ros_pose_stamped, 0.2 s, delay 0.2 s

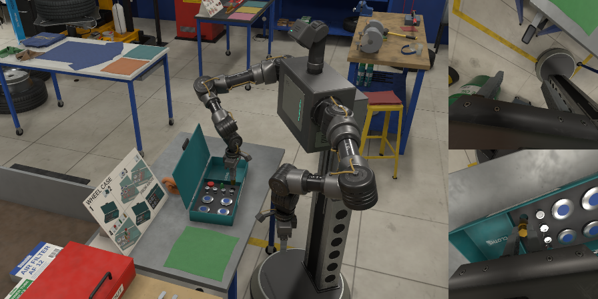R 356 -126 952, -1 -1 -100, 55 83 -1, 16. L 330 453 1071, 0 0 -100, -26 -97 0, 79. Base. Camera 773 1464 2168, -19 -82 -54, -97 24 -2
right_pose: {position: {x: 0.3559, y: -0.1257, z: 0.9522}, orientation: {x: -0.287, y: -0.958, z: 0.004, w: 0.004}}
right_gripper: {position: 0.0161}
left_pose: {position: {x: 0.3300, y: 0.4525, z: 1.0705}, orientation: {x: 0.991, y: -0.132, z: -0.001, w: 0.002}}
left_gripper: {position: 0.0792}
base: {forward: 0.0000, left: 0.0000, turn_left: 0.000}

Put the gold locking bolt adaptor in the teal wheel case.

right_pose: {position: {x: 0.3566, y: -0.1257, z: 0.9398}, orientation: {x: -0.285, y: -0.959, z: -0.001, w: 0.002}}
right_gripper: {position: 0.0004}
left_pose: {position: {x: 0.3297, y: 0.4510, z: 1.0712}, orientation: {x: 0.991, y: -0.132, z: -0.001, w: 0.001}}
base: {forward: 0.0001, left: 0.0000, turn_left: 0.000}
